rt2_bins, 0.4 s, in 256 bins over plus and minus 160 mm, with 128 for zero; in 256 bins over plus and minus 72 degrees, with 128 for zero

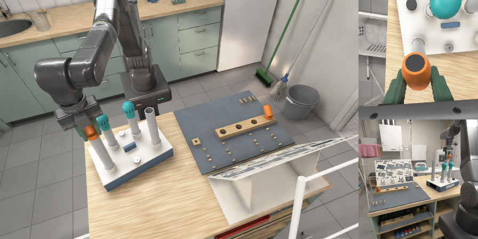R 597 -252 288, 0 0 -100, -22 98 0, 33. Base. Camera 1084 -108 800, -64 19 -74, 33 94 -5

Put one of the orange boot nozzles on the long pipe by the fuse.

0 128 128 128 128 128 128 154 128 128 128
